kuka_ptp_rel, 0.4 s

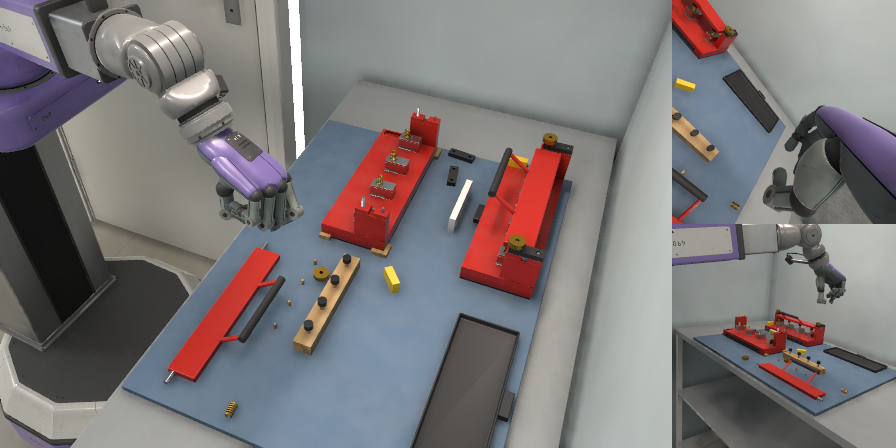R joints 17 101 75 4 -62 -29, 688 -176 272, 3 -24 -97, 99 12 0, 9, tips 18 27 104, 18 67 105, 6 36 86, -9 32 78, -18 32 70. Torso joints 668. Base. Camera 1029 -627 820, -33 64 -69, 89 46 0

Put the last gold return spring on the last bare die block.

PTP_REL {A1 11.64, A2 -2.34, A3 49.9, A4 21.63, A5 -9.56, A6 -6.46}
GRIP(7.5)
SET_thumb({thumb_x 0.2, thumb_y 0.5, thumb_z -0.1})
SET_index({index_x 0.3, index_y -0.5, index_z 0.1})
